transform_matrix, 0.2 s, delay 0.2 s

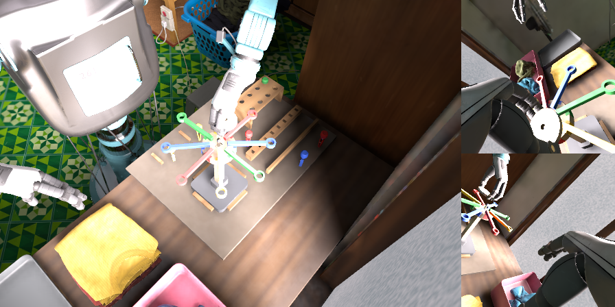R 447 -283 353, 26 22 -94, 72 61 34, 96, tips 15 -12 123, 21 106 124, 4 106 125. L 495 117 301, -1 -1 -100, -33 94 0, 49, tips 15 -12 124, 21 -77 125, 4 -75 125. Base. Camera 879 -238 991, -37 37 -85, 68 73 2
right matrix: -0.644 0.719 0.262 0.447 0.765 0.606 0.216 -0.283 -0.003 0.339 -0.941 0.353; gripper: 0.096; thumb: 0.015 -0.012 0.123; index: 0.021 0.106 0.124; middle: 0.004 0.106 0.125
left matrix: -0.943 -0.334 -0.006 0.495 -0.334 0.943 -0.006 0.117 0.007 -0.004 -1.000 0.301; gripper: 0.049; thumb: 0.015 -0.012 0.124; index: 0.021 -0.077 0.125; middle: 0.004 -0.075 0.125
base: 0.000 0.000 0.000

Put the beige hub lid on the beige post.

right matrix: -0.644 0.719 0.262 0.447 0.765 0.606 0.217 -0.282 -0.002 0.340 -0.940 0.353
left matrix: -0.943 -0.334 0.001 0.513 -0.334 0.943 -0.009 0.081 0.002 -0.009 -1.000 0.290; gripper: 0.034; thumb: 0.016 -0.026 0.123; index: 0.020 -0.068 0.124; middle: 0.004 -0.070 0.124
